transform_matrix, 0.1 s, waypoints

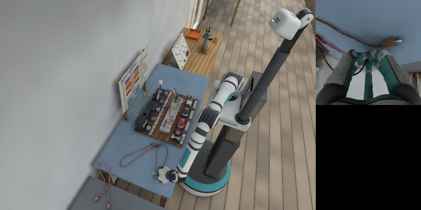R 337 550 837, 59 -16 -79, 49 85 19, 10, tips 0 -12 145, 12 -4 145, 7 10 145, -8 13 147, -15 -5 147. Base. Camera 182 1066 2196, 22 -62 -76, -93 -38 4
matrix: -0.644 0.487 0.591 0.337 0.496 0.853 -0.163 0.550 -0.583 0.188 -0.790 0.837; gripper: 0.010; thumb: 0.000 -0.012 0.145; index: 0.012 -0.004 0.145; middle: 0.007 0.010 0.145; ring: -0.008 0.013 0.147; little: -0.015 -0.005 0.147
base: 0.000 0.000 0.000

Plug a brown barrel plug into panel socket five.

matrix: -0.834 0.547 0.079 0.337 0.547 0.837 -0.024 0.548 -0.079 0.023 -0.997 0.843; gripper: 0.012; thumb: 0.000 -0.014 0.146; index: 0.014 -0.005 0.146; middle: 0.008 0.012 0.146; ring: -0.009 0.010 0.146; little: -0.013 -0.004 0.146
